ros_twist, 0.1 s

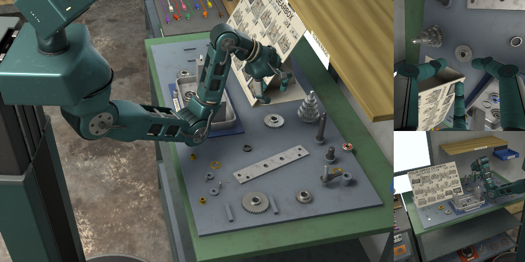R 519 295 1019, 31 16 -94, -94 -8 -32, 49, tips 0 -33 153, 28 16 152, -29 17 153. Base. Camera 385 -923 1941, -5 75 -66, 100 6 -1

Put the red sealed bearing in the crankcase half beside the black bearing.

twist: {linear: {x: 0.046, y: -0.196, z: 0.045}, angular: {x: 0.07, y: -0.43, z: 0.00}}
gripper: {position: 0.049}
thumb: {thumb_x: 0.000, thumb_y: 0.000, thumb_z: 0.000}
index: {index_x: 0.000, index_y: 0.000, index_z: 0.000}
middle: {middle_x: 0.000, middle_y: 0.000, middle_z: 0.000}
cmd_vel: {linear: {x: 0.000, y: 0.000}, angular: {z: 0.00}}
